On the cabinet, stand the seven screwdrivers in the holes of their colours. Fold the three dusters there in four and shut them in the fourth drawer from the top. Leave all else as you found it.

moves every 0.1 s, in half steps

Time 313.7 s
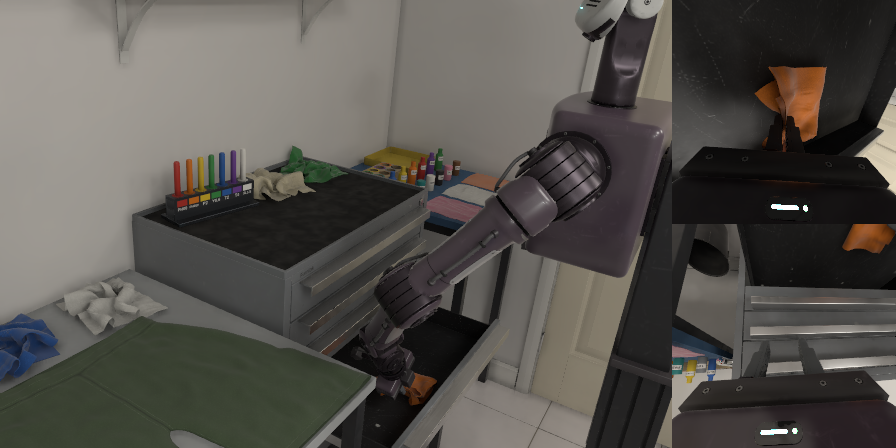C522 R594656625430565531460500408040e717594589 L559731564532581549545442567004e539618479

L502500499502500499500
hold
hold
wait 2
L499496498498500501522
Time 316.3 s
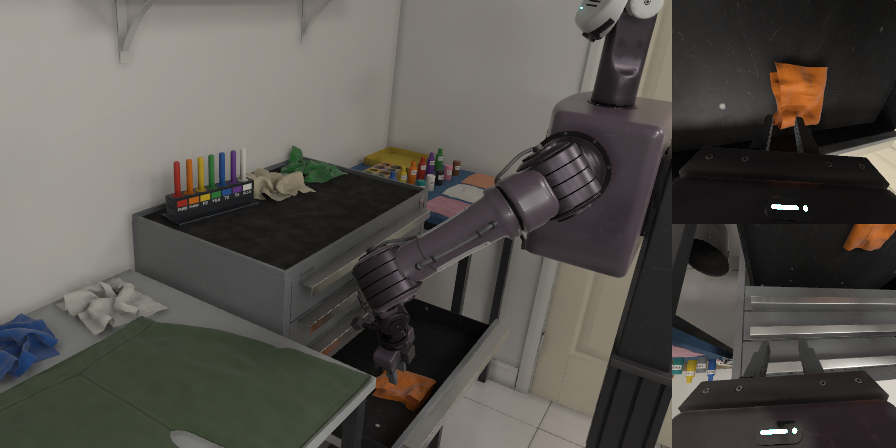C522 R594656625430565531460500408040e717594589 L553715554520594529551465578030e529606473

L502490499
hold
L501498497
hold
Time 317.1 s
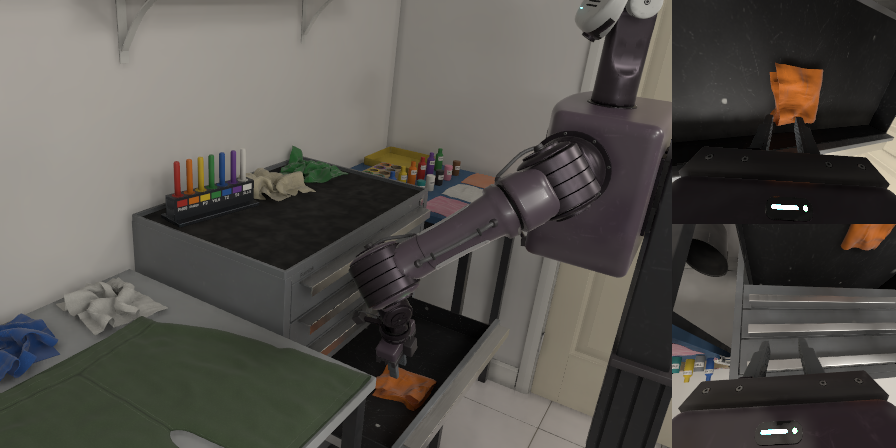C522 R593654625431566530461500408040e716595588 L552709554517594530547465581030e528605471

R481466490500494491500e483526514 L496440493500474500500
R478460489499494489500 L496430493500470500500
R477454488499494489500 L495424491500468500503
R477454488499492489500 L494424489498466501500
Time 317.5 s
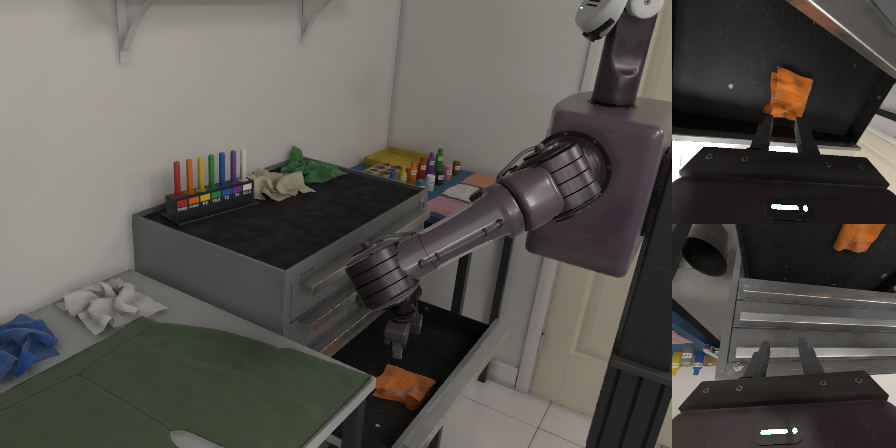C522 R588645622435571526466502406040e711598596 L551693552509594533526466590030e526600462

R476454486499492489500 L495426491497466499500
R475454488498494488500 L493428492498466496500
R477456488496494489500e431438616 L491434489497468495500
R483464489498494492500e444428588 L492450490497474495500
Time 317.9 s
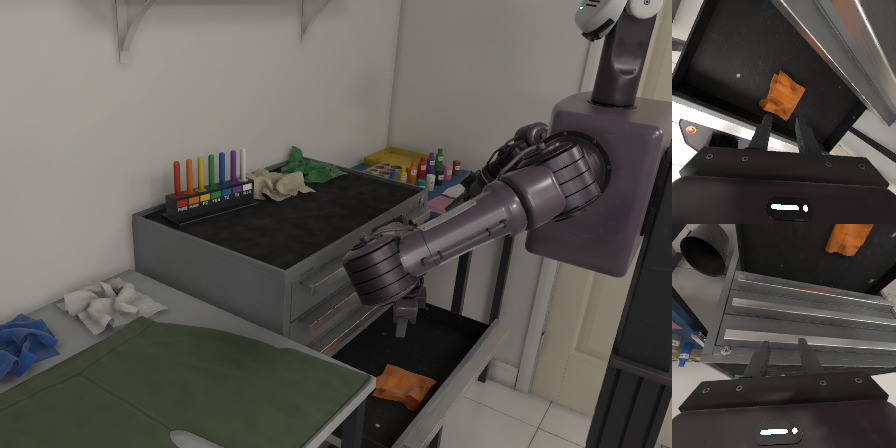C522 R582635620440577521471504404040e699590619 L549678551503594533502467594033e524596458

R488474491499496494500e455430564 L493466492497480495500
R486478487499496494500e453432556 L494472494497484495500
R490480494499498494500e458440544 L495472496497484495500
R493482504499500494500e464494522 L495472496497484495500
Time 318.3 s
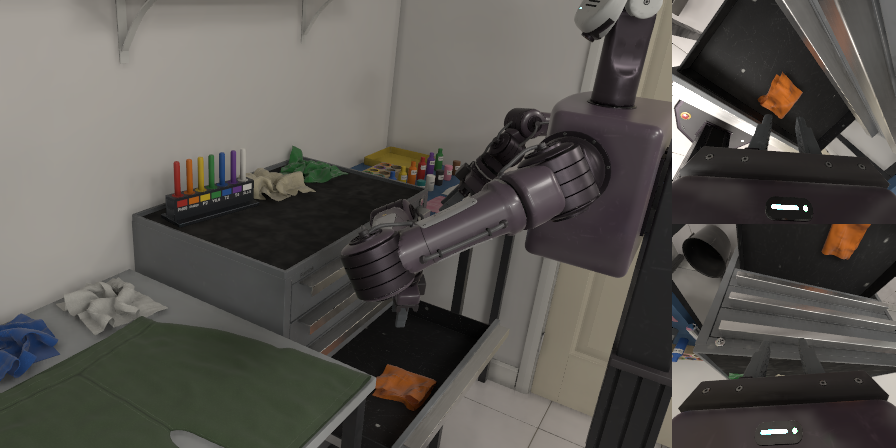C522 R579631619444580520473505404040e689575631 L548671550503595531488469594033e523594458

R486484499499498494500e457552513 L494472494497484495500
R479484491498496496500 L492472493497484495500
R477484492499496494500 L492472493496484493500
R473488492498496492500e428542515 L491466491495480491500
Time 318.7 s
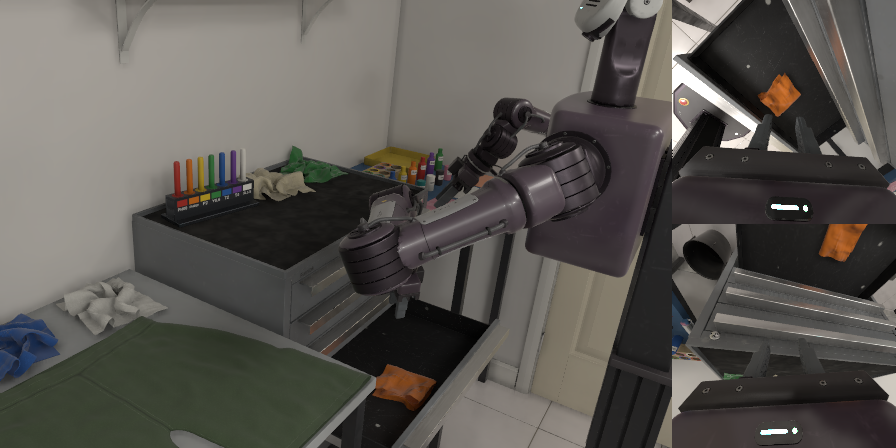C522 R576628618446583518475504403040e679586634 L546666549503596529476472593033e522591458

R464490493498496492500e427500525 L489460492494476489503
R458492494498496492500e427476529 L488456491494472489500e490472510
R453496494498496492500e428466526 L488454491494470489500e484460509
R451500495499496489500e427466522 L487452489493470488500e484458504
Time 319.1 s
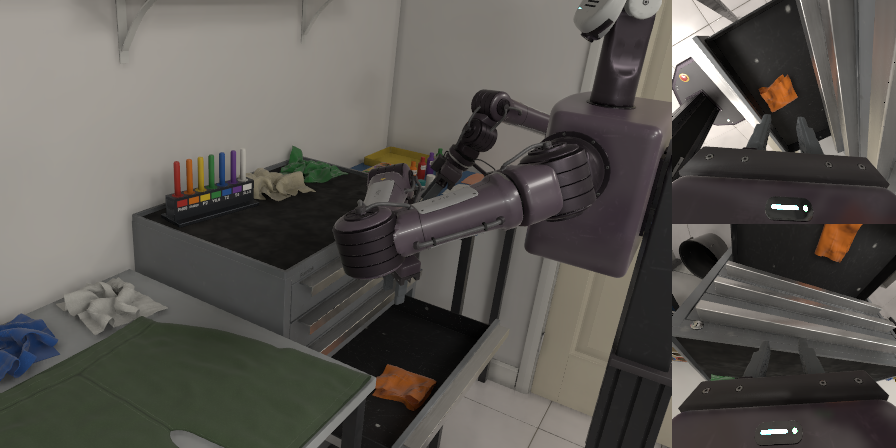C522 R565627617452587514478504402040e663583639 L543655547506597526452480586036e520585459

R451500495499496489500e426468516 L487450489493470488500e487454505
R450500496497496490500e430472509 L488450491493470488500e489452504
R451500495497496490500e431476504 L488452491493470488500e490454503
R451500495499496489500e429476500 L486452492493468488500e491456500
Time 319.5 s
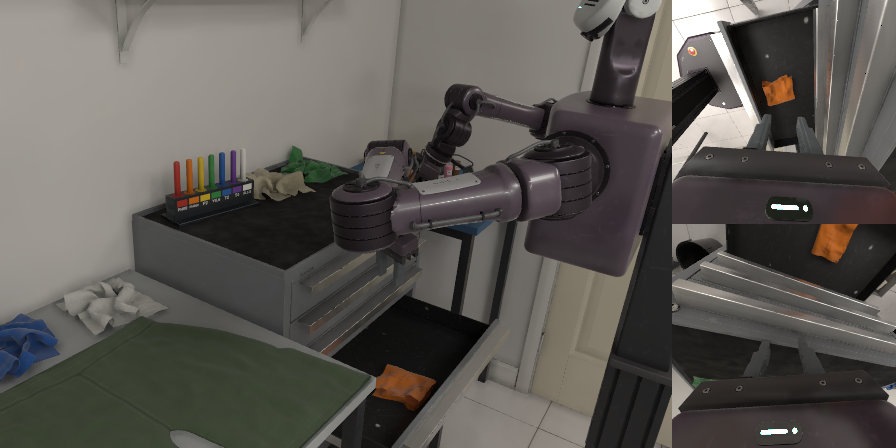C522 R553628617459591511482504402040e647576641 L540644545509597522432490572036e517575459

R450500496500496491500e432476497 L486452492493468488500e495458498
R449500494497496490500e433478491 L482456496494468489500e493460499
R449500494497496490500e434480488 L478462501496468493500e496462500
R449502494497496490500e434478484 L471468505497468495500e496466500
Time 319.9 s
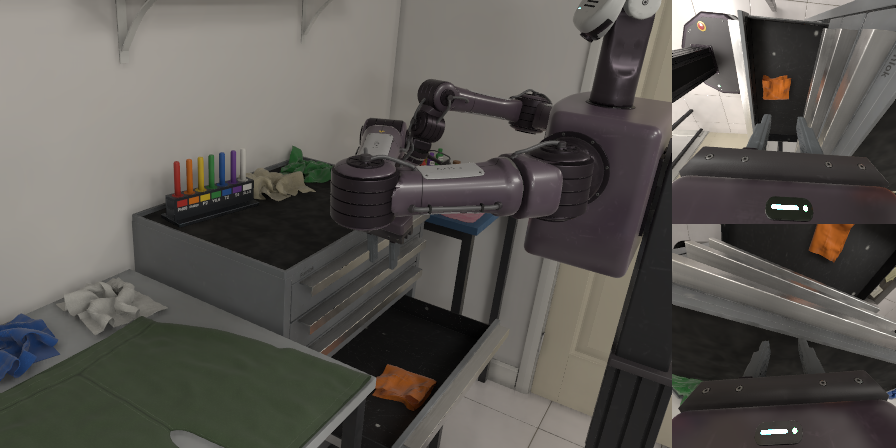C522 R543628616466594508485503401040e633571640 L536636545511597521417497556036e516566458

R450502493497496490500e435474481 L465474510498466496500e499470507
R451502495497496490500e438472479 L460480515501466497500e498470505
R450500496497494490500e434470472 L459484516501466497500e499470507
R450500496497496490500e435466470 L457486517500466500500e499472514
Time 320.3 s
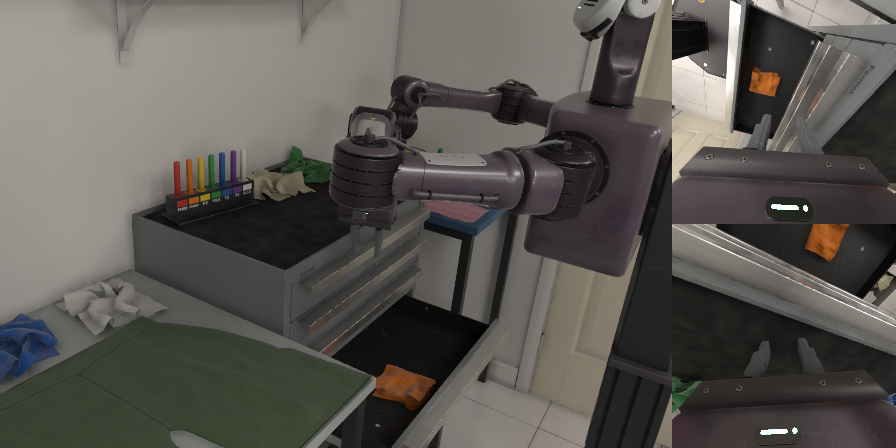C522 R531629615473596505489502401040e619565635 L527631548508597523405500532036e516559459

R451500495500496491497e437466464 L456488520500468500500e498472517
R452500497500496491500e436468458 L456488520500468500500e499474523
R452502497497496490500e433470450 L456488520501466502500e500472525
R457500496498496492500e440474449 L461490517501468502500e500480521
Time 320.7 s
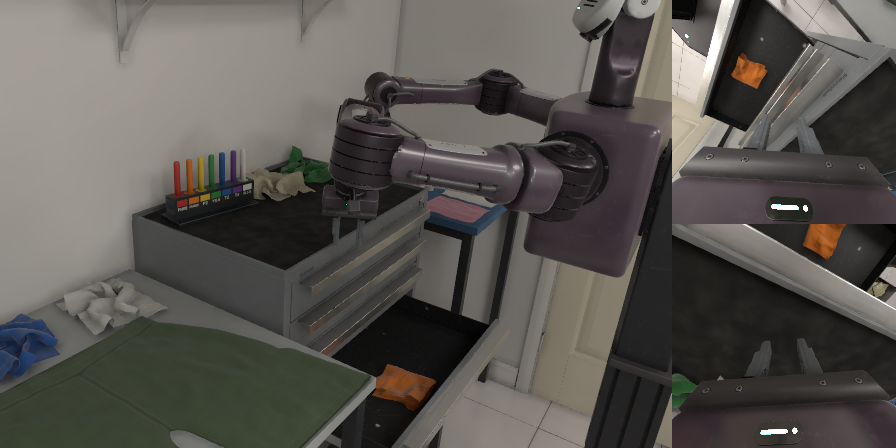C522 R518630615482598502492500400037e605557627 L515629553500597524400500503036e516552462

R464498497499498494500e447476449 L467490514500474500500
R474498498499498494500e456482453 L475492509500482500500
R483498498e466492464 L483492507501486502500
R493500499e478500478 L494496506
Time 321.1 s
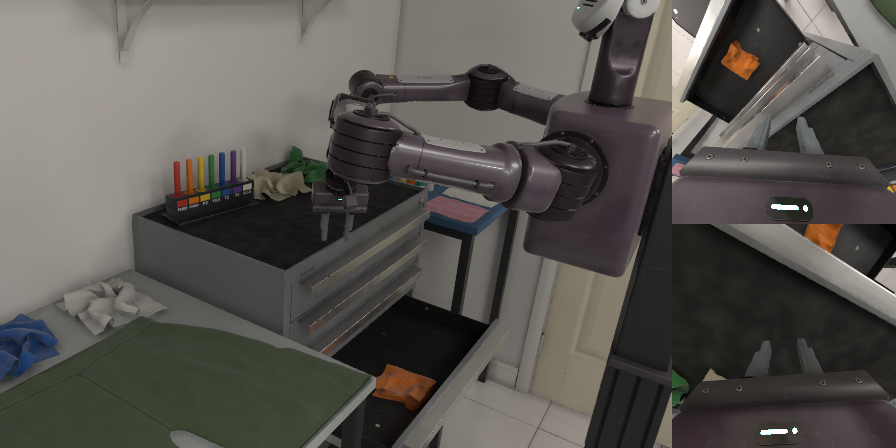C522 R512630614486599501494500400037e596553618 L509627555497597524401500490036e516551465

R500500500500500500500 L501498502500498500500
hold
hold
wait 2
R507498501 L505498502
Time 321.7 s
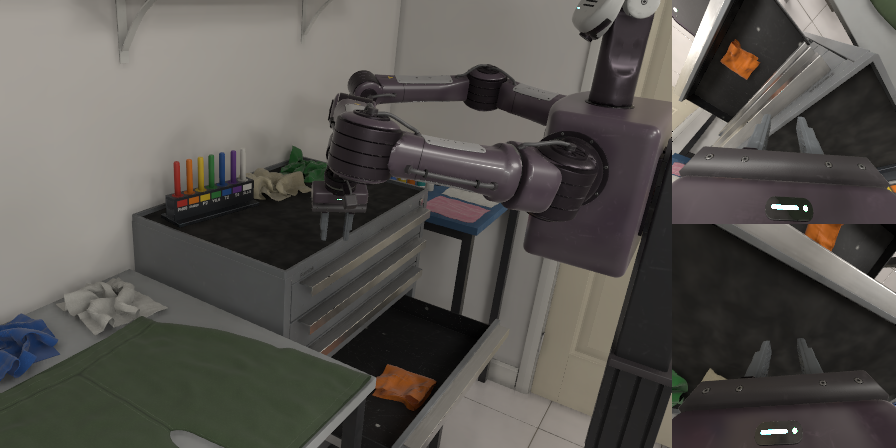C522 R512630614486599501494500400037e595553617 L509627555497597524401500490036e516551465

R508498502
hold
hold
hold
L503496501
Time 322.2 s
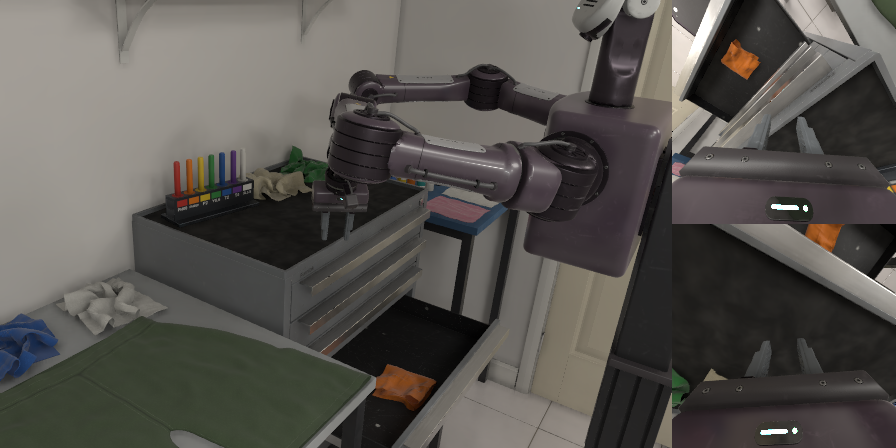C522 R512630615486599501494500400037e596553618 L510627555497597524401500490036e516551465

R504488498e493492492 L503488501e499492507
R504472500e493476492 L502472499e499478507
R504458500e493466492 L504458498e499466507
R506454499e493464492 L504454500e499462507
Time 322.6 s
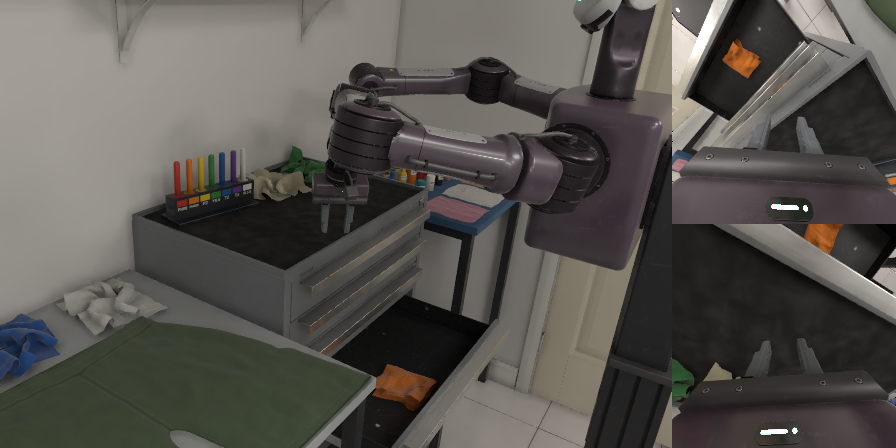C522 R512624615486599501494500400037e596548617 L510622555497597524401500490036e516546465

R504460500e493466492 L504458500e499464507
R504464500e492468493 L502462499e499466507
R504464498e492466493 L502464499e499464507
R504462498e493464492 L502462499e499462507
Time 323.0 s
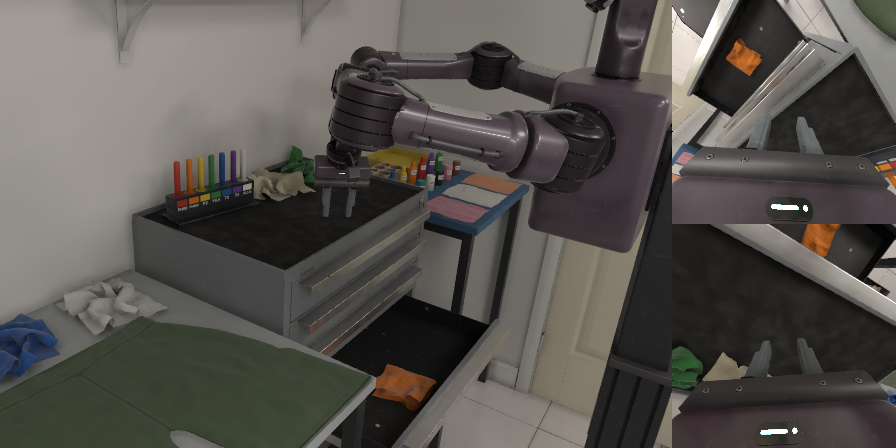C522 R512617615486599501494500400037e596539617 L510614555497597524401500490036e516538465

R504462500e493466492 L503462501e499466507
R504466500e493472492 L504466500e498470508
R504464500e492468493 L504464500e499466507
R504466500e492468493 L502466499e499464507
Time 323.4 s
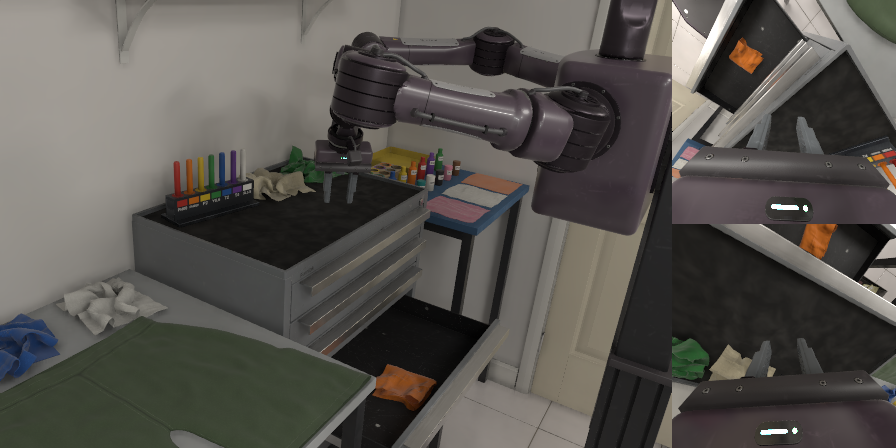C522 R512609615486599501494500400037e596531617 L510606555497597524401500490036e516530465

R504478498e492476493 L502478499e498472508
hold
hold
hold
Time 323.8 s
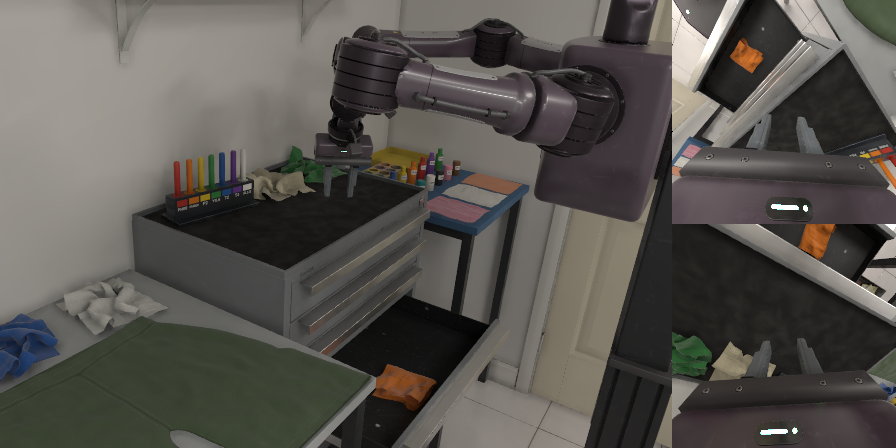C522 R512605615486599501494500400037e596528617 L510603555497597524401500490036e516526466

hold
hold
B502499500
B508494500
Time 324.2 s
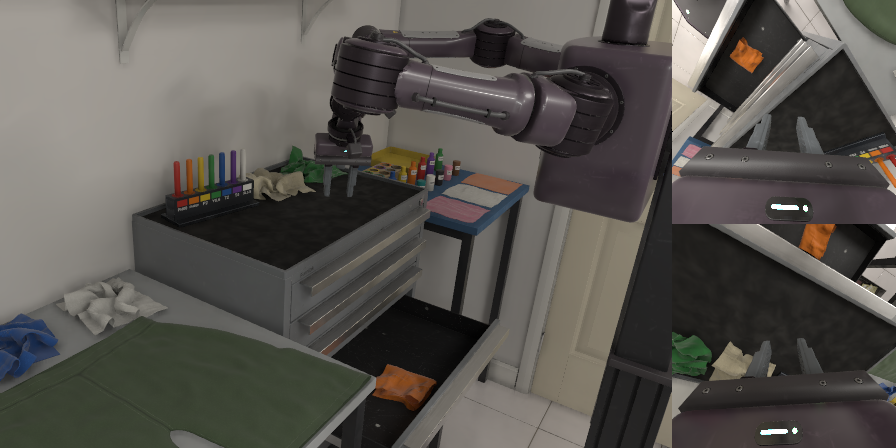C522 R512605615486599501494500400037e596528618 L510602555497597524401500490036e516526466

B516488499
B525481499
B532476499
B536473499
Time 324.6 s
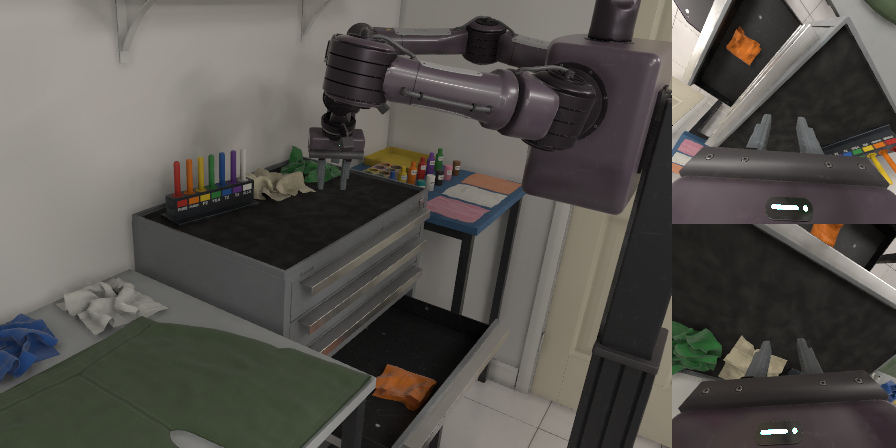C522 R508605627486599501493500400037e591528629 L505602568497597524401500490036e511526479

B538472498
B537473498
B534475499
R508494493 B529478499
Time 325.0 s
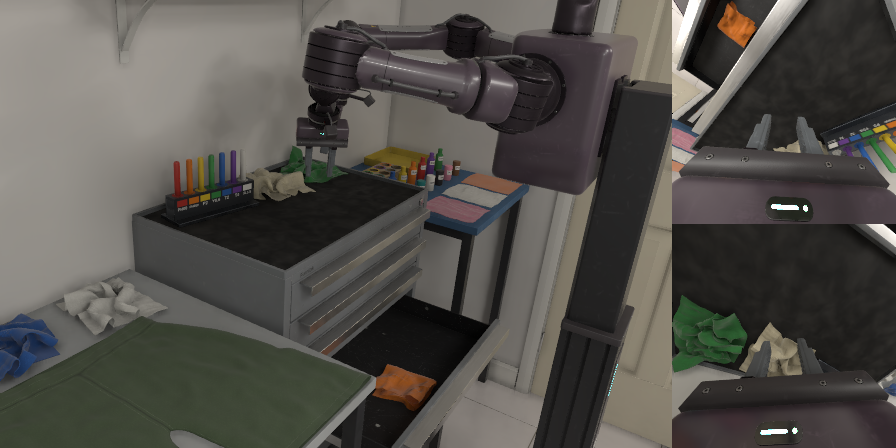C522 R501605648486599501493500400037e585528649 L498603588498597524400500490036e504526498

B522483499
B514490500
B505496500
hold
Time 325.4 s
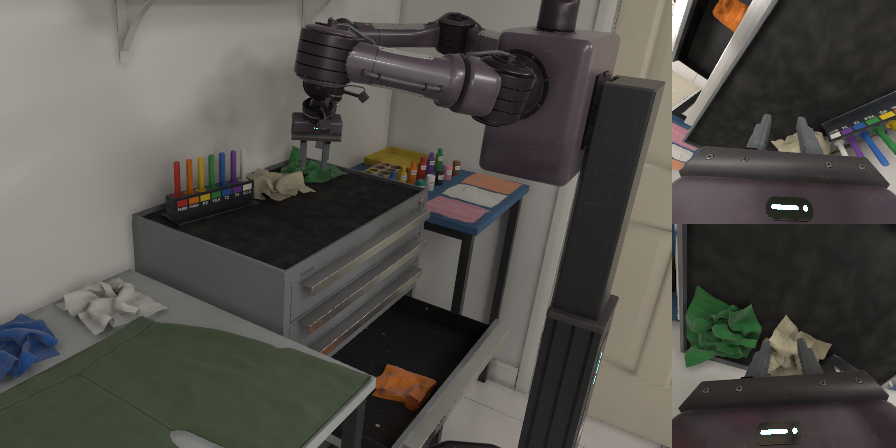C522 R499605657486599501493500400037e583528658 L496603597498597524400500490036e501526506

hold
hold
hold
hold
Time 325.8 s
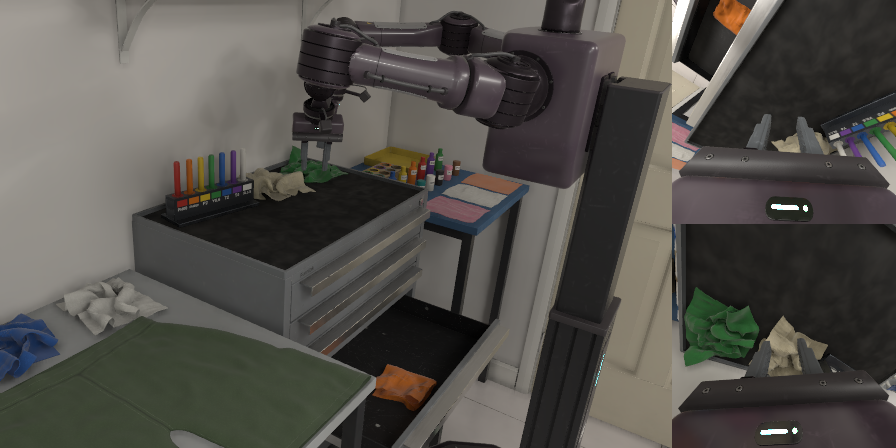C522 R499605654486599501493500400037e583528657 L496602595497597524400500490036e501526506

hold
hold
hold
hold
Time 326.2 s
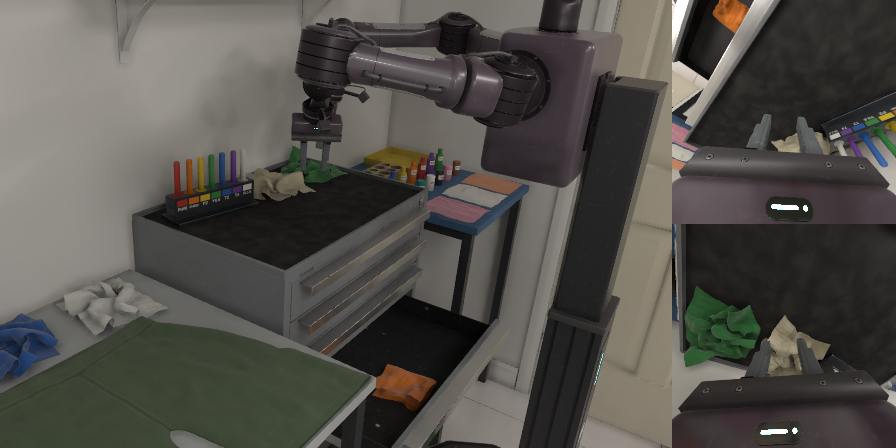C522 R499605656486599501493500400037e583528658 L496603596498597524400500490036e501526506

R502510499
R497524499499502498503e478508478
R495538498500504496500e470508466
R493544499499506494500e467514461
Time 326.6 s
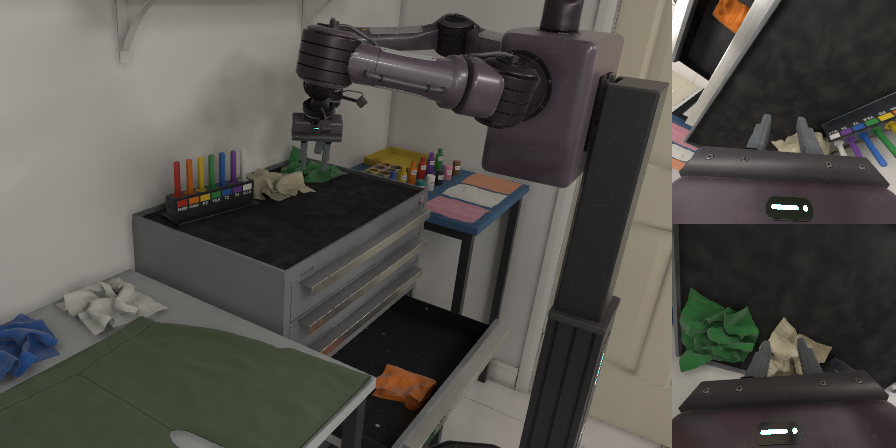C522 R498609655487599501492500400037e580529655 L496602596497597524400500490036e501526506

R492554498499506494500
R491558500501506493500
R493558499501506493500
R495554498499506494500
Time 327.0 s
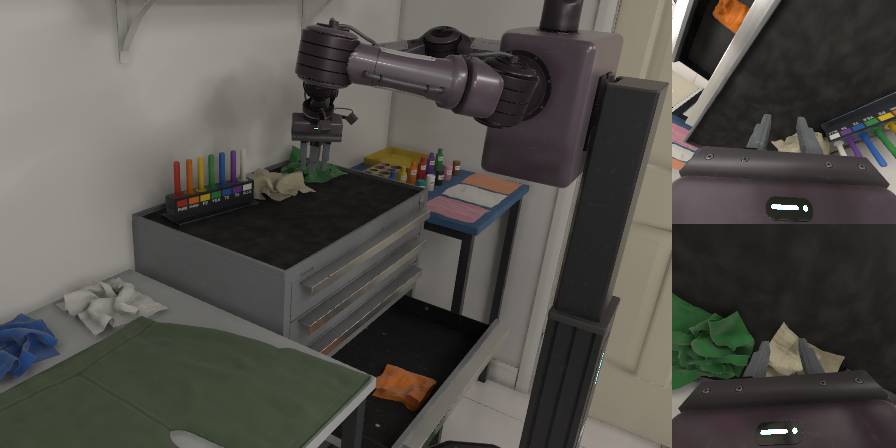C522 R495623655494600501487500401040e572537643 L496602596497597524400500490036e501526506

R497548499500504496500e463556413
R496536497502504499503e477548430
R499530498500502500500e493534463
R504528500e499520489
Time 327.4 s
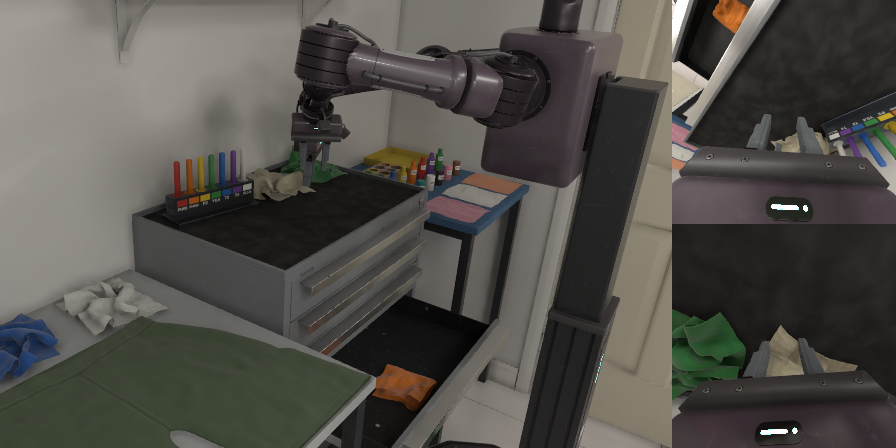C522 R492633655496600500484500401040e566546629 L496602596498597524400500490036e501526506

R511526503e503514501
R510522501e501512502
R507514501e502510499
R506508499e502508499
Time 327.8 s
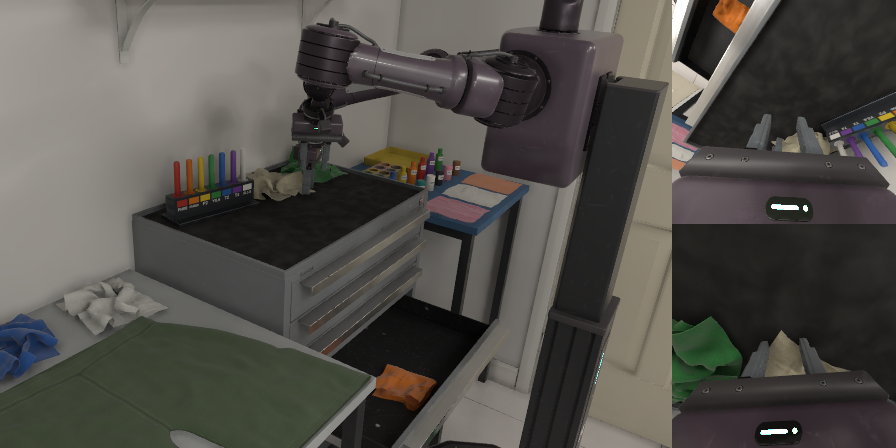C522 R492638655497600500484500401043e567548629 L496602596498597524400500490036e501526506

hold
hold
hold
hold
hold
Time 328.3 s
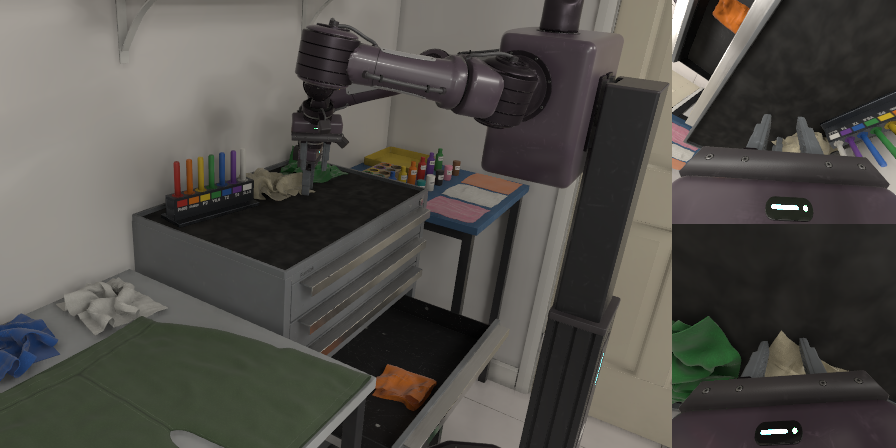C522 R492638655496600500484500401043e567548629 L496602596497597524400500490036e501526506

R511500499500500500494
hold
R509502500500500500494
hold
R511502499500500500497
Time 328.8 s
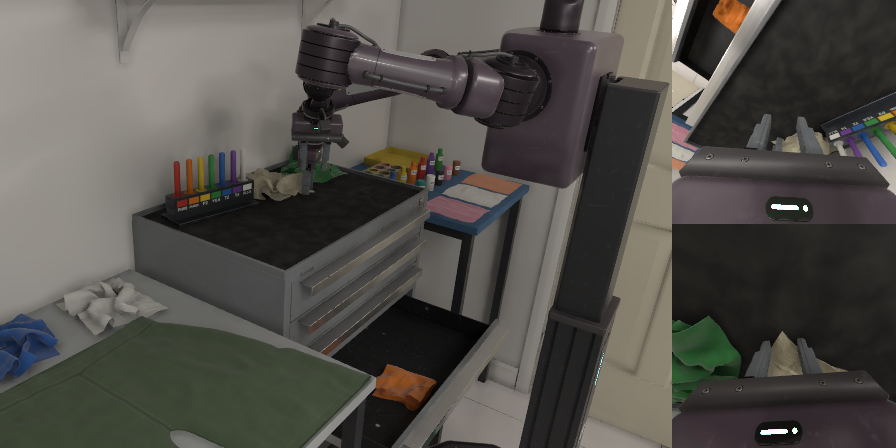C522 R492638655496600501484500401038e567548629 L496602596497597524400500490036e501526506

hold
hold
R511502499500500500509
hold
hold
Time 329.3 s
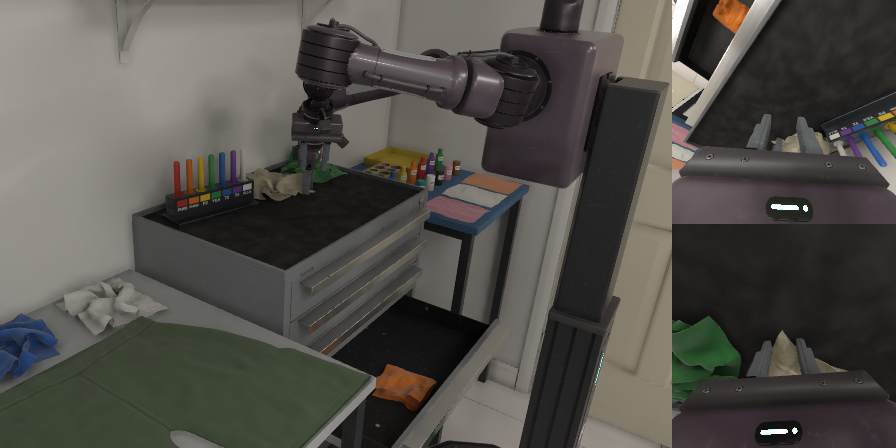C522 R492638655496600501484500401035e567548629 L496602596498597524400500490036e501526506

R509502500500500500496
hold
hold
hold
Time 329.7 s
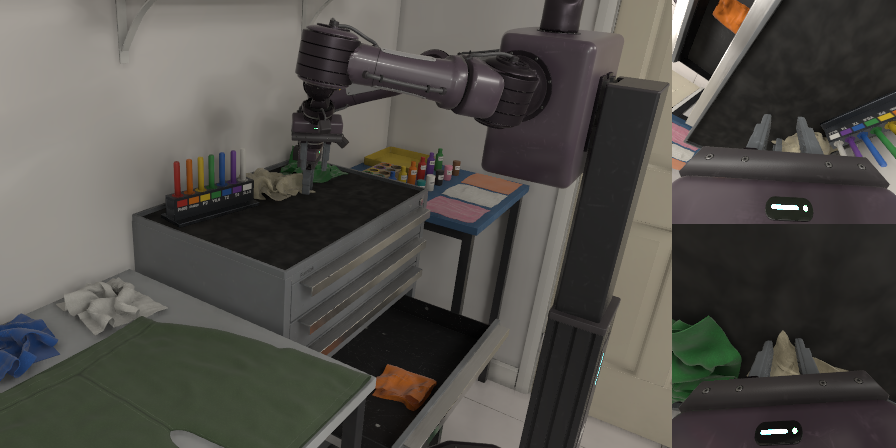C522 R492638655496600501484500401031e567549629 L496602596497597524400500490036e501526506

hold
hold
R511502499500500500494
hold
R511502499500500500497
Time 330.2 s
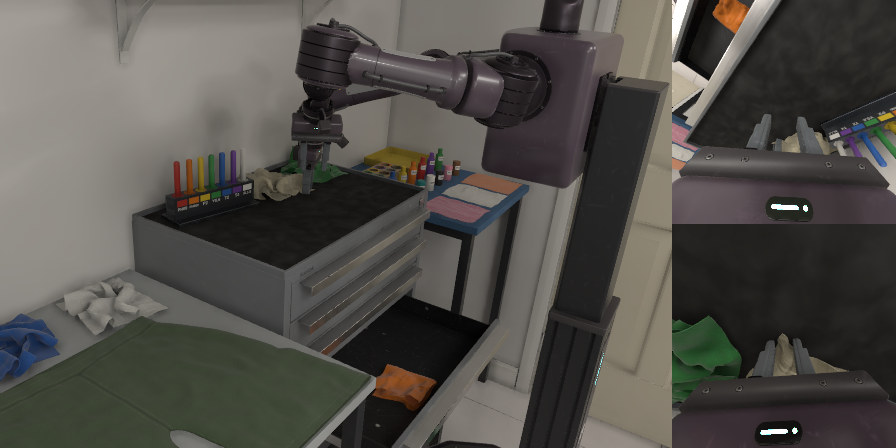C522 R492638655496600501484500401025e567548629 L496602596498597524400500490036e501526506

hold
hold
R511502499500502500496
hold
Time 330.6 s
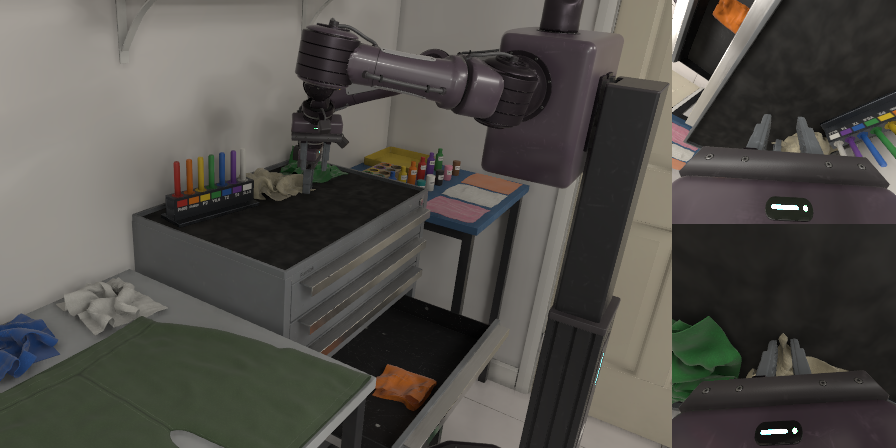C522 R492638655496600501484500401018e567548629 L496602596498597524400500490036e501526506

hold
R511502499500500500494
hold
hold
hold
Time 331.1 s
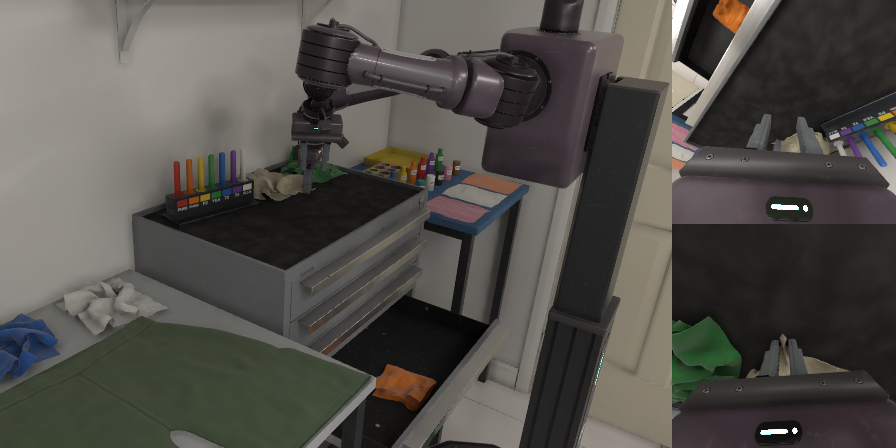C522 R492638655496600501484500401013e567548629 L496602596497597524400500490036e501526506

R511502499500500500496
hold
R511502499500500500497
hold
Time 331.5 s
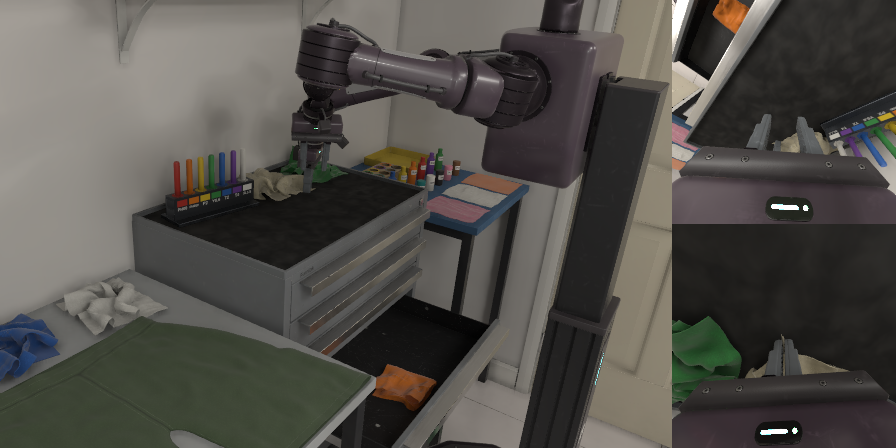C522 R492638655496600501484501401003e567548629 L496602596497597524400500490036e501526506

R511502499500500500505
R511502499498500501495
hold
hold
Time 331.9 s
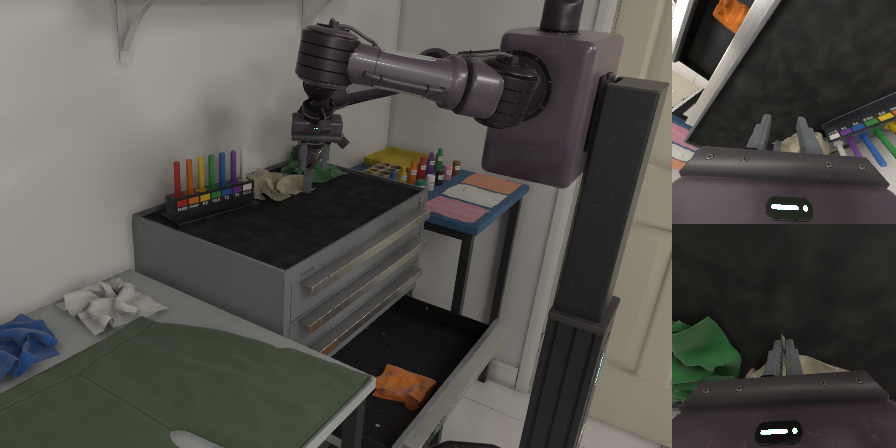C522 R492638655496600501484500401005e567548630 L496602596498597524400500490036e501526506

hold
hold
hold
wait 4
R515496498
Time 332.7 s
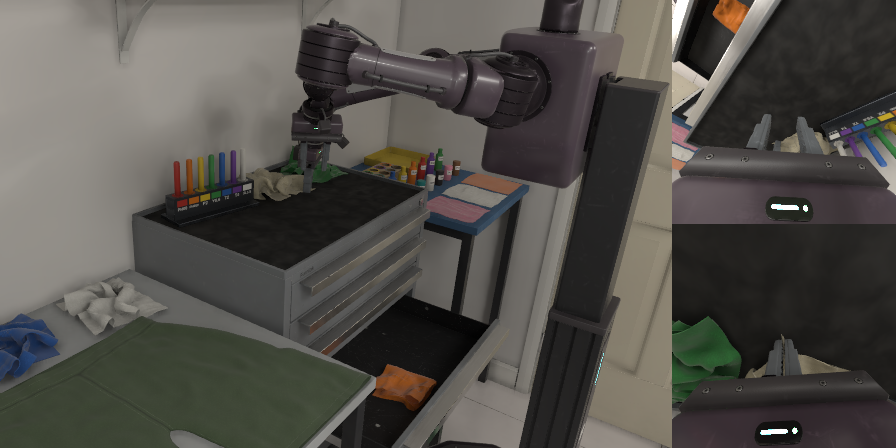C522 R492638655496600501484500401003e567548630 L496602596498597524400500490036e501526506

R519490497501500497500
R525480495
R532472492
R542472488
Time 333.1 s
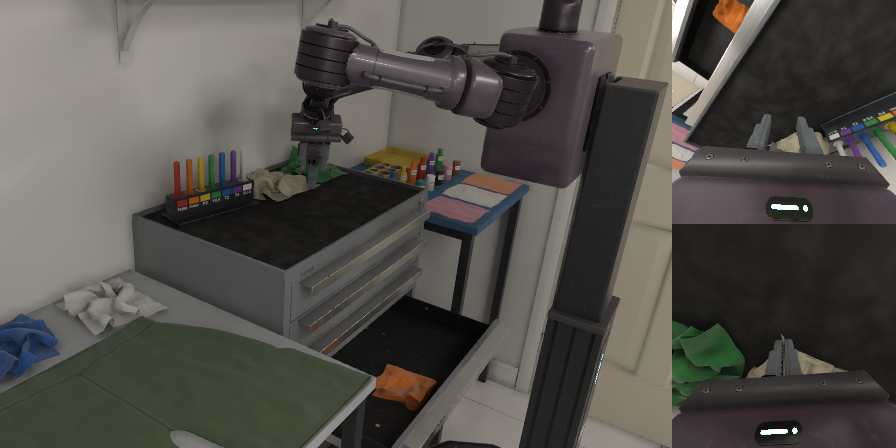C522 R496634654497600501484501401002e569542637 L496602596498597524400500490036e501526506

R552480483
R555486479498498501500
R554492474499496503500
R552496474
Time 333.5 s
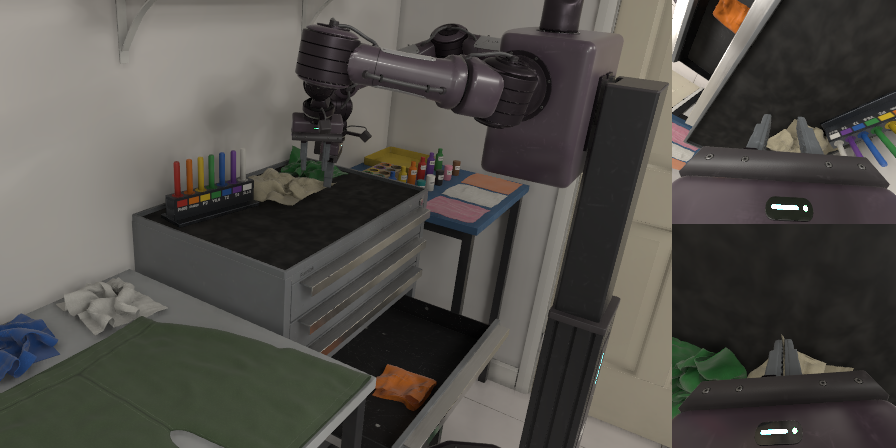C522 R507631649495600501485500401002e579534654 L496602596497597524400500490036e501526506

R552498474498498501500
R550496475499498503500
R551496476501496502500
R551496476
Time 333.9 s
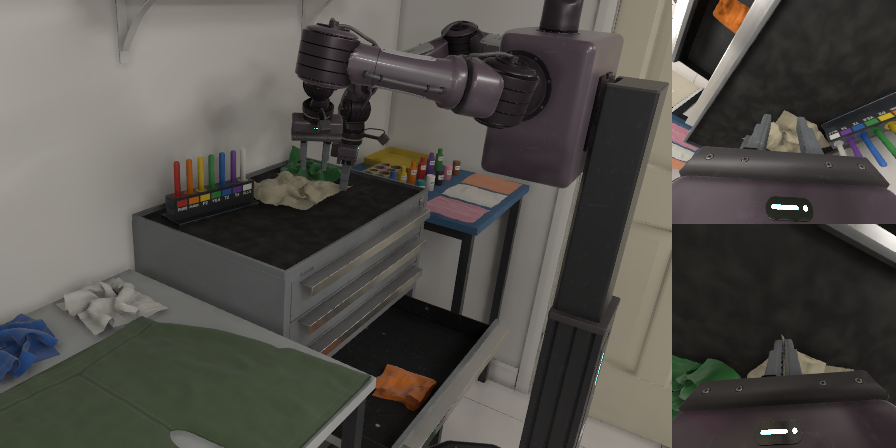C522 R516631645493600501487500401002e587533663 L496602596498597524400500490036e501526506

R551496476499498503500e525490520
R551496476499498503500e529494523
R551496476499498503500e528500521
R546498479e523500517
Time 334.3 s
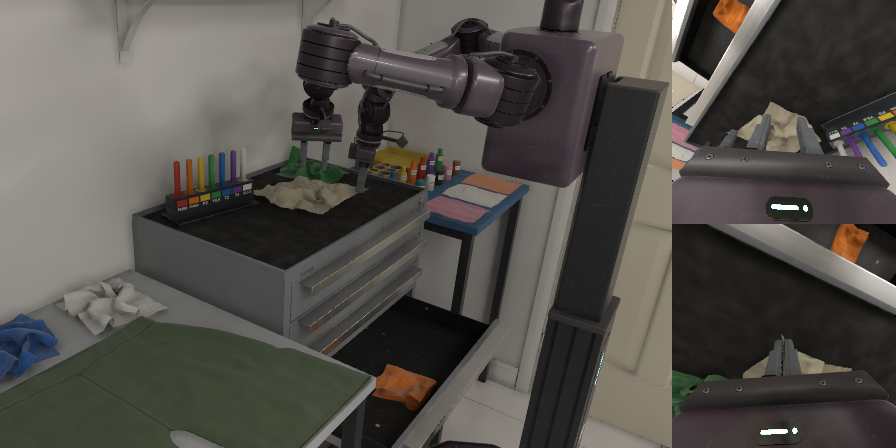C522 R528630639491600501489500401002e594531668 L496602596498597524400500490036e501526506

R539498483501498502500e518498513
R532498484
R527498487500498500500
R520498491
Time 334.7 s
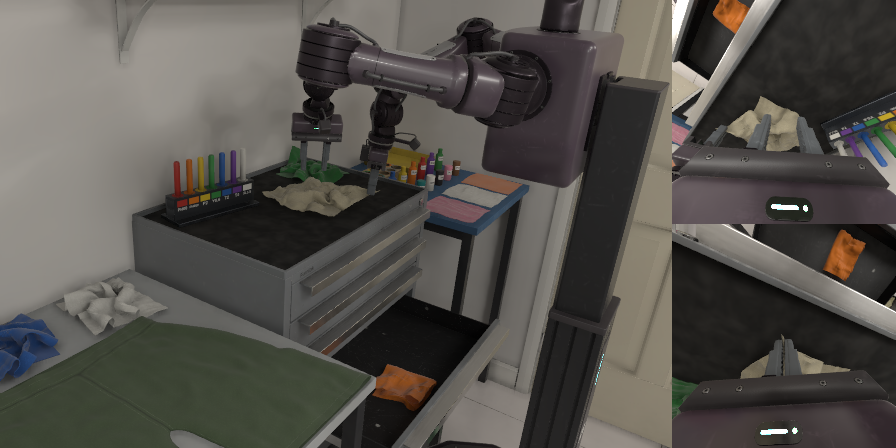C522 R535630636490600501490500401002e598531671 L496602596498597524400500490036e501526506

R515498494
R509498495
hold
hold
hold
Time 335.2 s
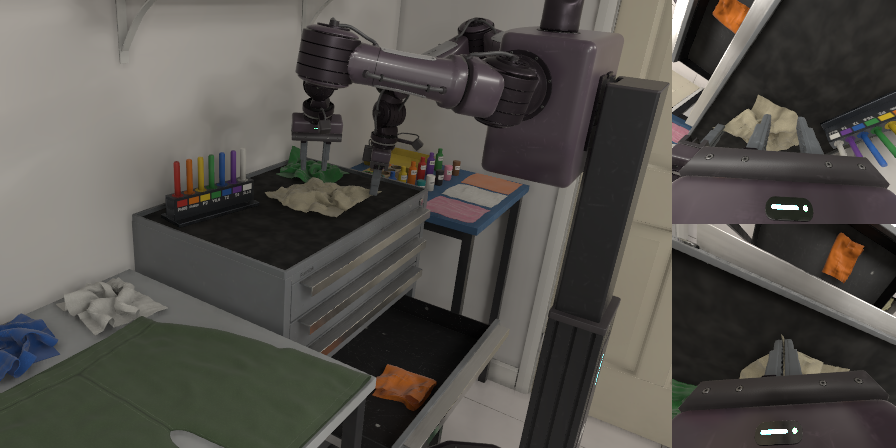C522 R536630635491600501490500401002e599531671 L496602596497597524400500490036e501526506

R503500501497500504500 L507510505497496499503
R503500501494500506500 L513522511495492498505
R503498501489500506500 L521534518493490499500
R504498500488498507500 L527544524492486498508
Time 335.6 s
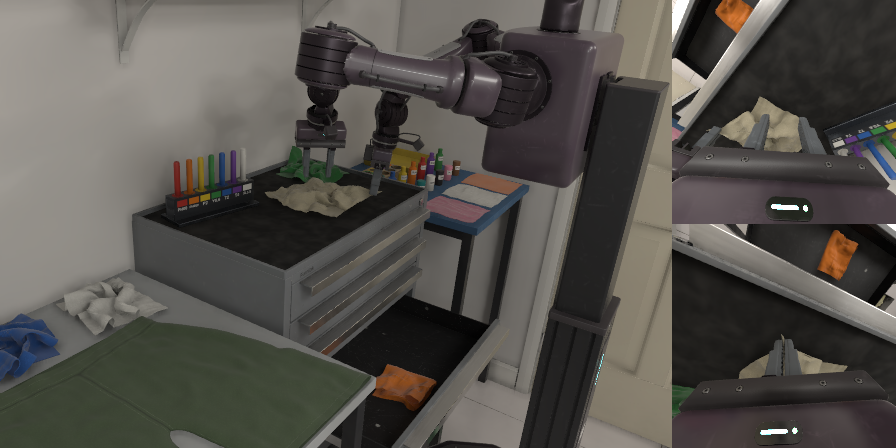C522 R536630635487599496490494401002e603532673 L499608599497598520401500484045e501527511

R504500500485500510500 L529552527489482497500
R502500499483500511500 L530556529487480498503e504512573
R502498499483500511500 L533558530487480498500e508516576
R502498499485500510500 L532554528489480497500e512522576
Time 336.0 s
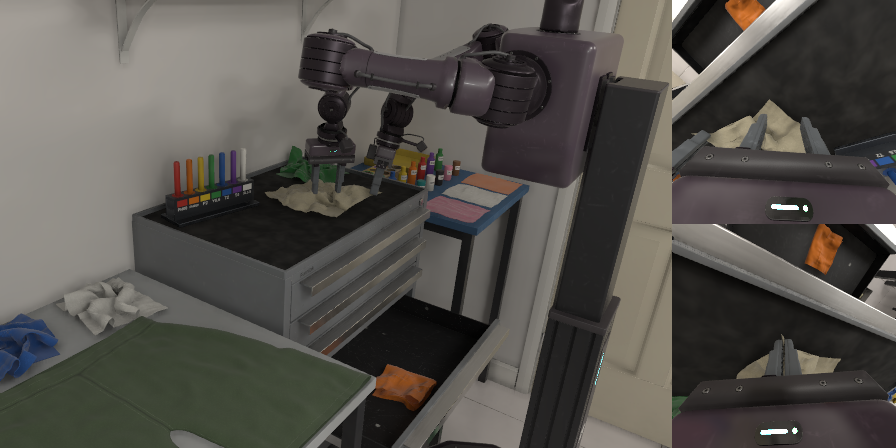C522 R536630635480597485491483402002e611534677 L504620605497599511404501471047e501531526

R502498499487500509500 L529550523489484497500
R504500498489500509500 L522542520492486498500e516514558
R503498496491500505500 L517530514495490498500
R501496497493500504500 L511516508497494499503
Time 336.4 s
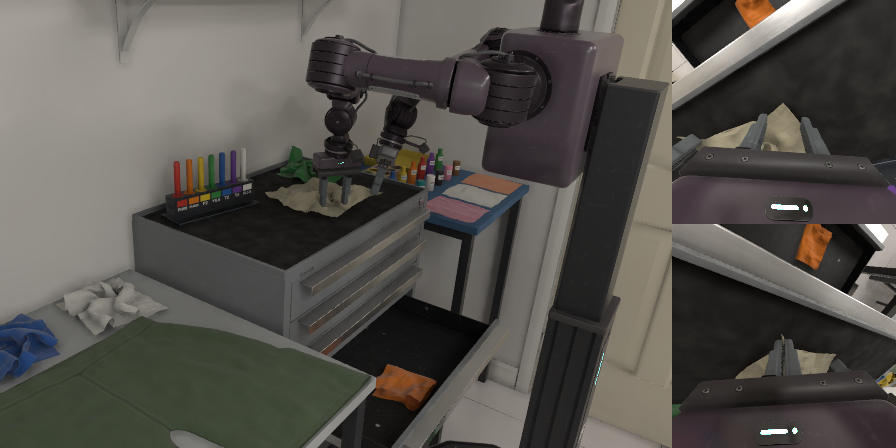C522 R536630636474594476492474404002e617536679 L510630611499600504408500460047e504535538

L505508502498496501500
hold
hold
hold
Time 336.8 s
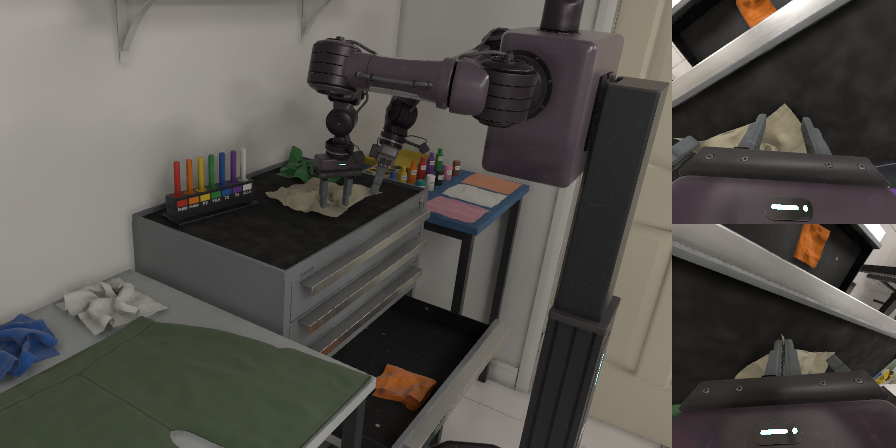C522 R536630636473593476492473404002e619537680 L510631611498600503409499459050e505535540

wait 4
R500498496 L500498496
hold
hold
hold
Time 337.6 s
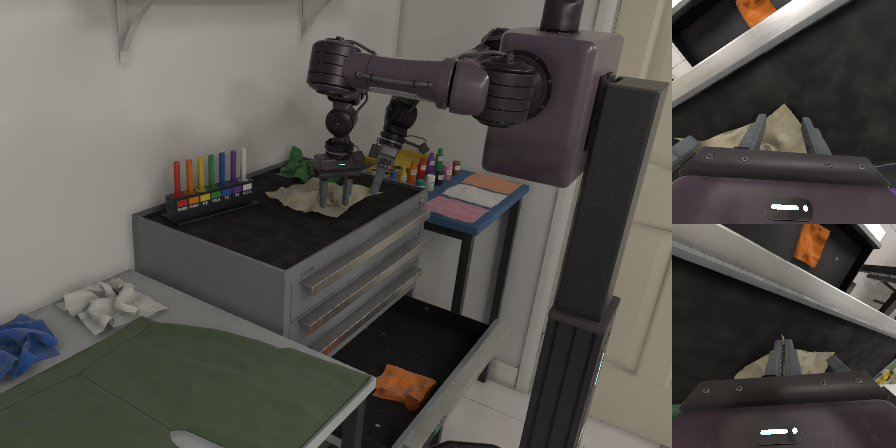C522 R536630635473593476492473404002e618537680 L510631611498600503409499459050e505535539

L501504497
L502510499
L502518499
L502520499501498497500
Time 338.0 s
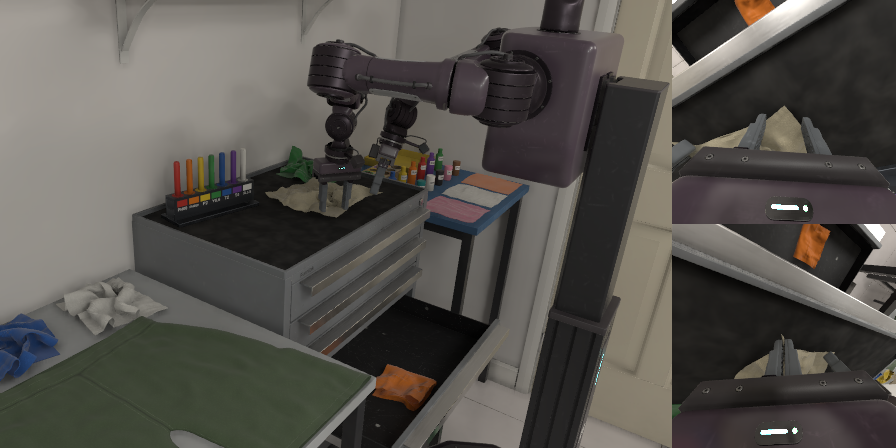C522 R536630635473593476492473404002e618537680 L510634611498600503409500459050e505537540

L502520499
L500516500
L502514499
L502512499
